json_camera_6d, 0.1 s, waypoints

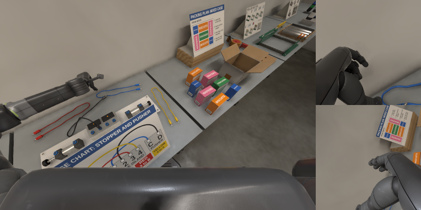R 183 -251 163, -85 -39 34, 51 -53 67, 96, tips 15 -12 123, 21 106 124, 4 106 125, -13 107 122, -28 104 102. L -418 -138 679, -10 21 97, 51 85 -13, 47, tips 15 -4 123, 15 -89 124, 6 -44 74, -10 -40 66, -21 -40 59. Base. Head 0 56. Camera 641, 0 -55 -84
{"right": {"position": [0.183, -0.251, 0.163], "rotation": [0.077, -0.750, -0.657, 0.513, -0.535, 0.671], "gripper": 0.096, "thumb": [0.015, -0.012, 0.123], "index": [0.021, 0.106, 0.124], "middle": [0.004, 0.106, 0.125], "ring": [-0.013, 0.107, 0.122], "little": [-0.028, 0.104, 0.102]}, "left": {"position": [-0.418, -0.138, 0.679], "rotation": [0.854, -0.483, 0.191, 0.510, 0.851, -0.127], "gripper": 0.047, "thumb": [0.015, -0.004, 0.123], "index": [0.015, -0.089, 0.124], "middle": [0.006, -0.044, 0.074], "ring": [-0.010, -0.040, 0.066], "little": [-0.021, -0.040, 0.059]}, "base": [0.000, 0.000, 0.000], "head": [-0.002, 0.976]}

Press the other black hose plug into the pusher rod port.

{"right": {"position": [0.183, -0.250, 0.162], "rotation": [0.080, -0.750, -0.657, 0.514, -0.534, 0.672], "gripper": 0.096, "thumb": [0.015, -0.012, 0.123], "index": [0.021, 0.106, 0.124], "middle": [0.004, 0.106, 0.125], "ring": [-0.013, 0.107, 0.122], "little": [-0.028, 0.104, 0.102]}, "left": {"position": [-0.399, -0.092, 0.745], "rotation": [0.602, -0.779, 0.173, 0.789, 0.549, -0.274], "gripper": 0.046, "thumb": [0.015, -0.005, 0.123], "index": [0.016, -0.089, 0.124], "middle": [0.006, -0.044, 0.075], "ring": [-0.010, -0.040, 0.066], "little": [-0.022, -0.040, 0.059]}, "base": [0.000, 0.000, 0.001], "head": [-0.001, 0.973]}
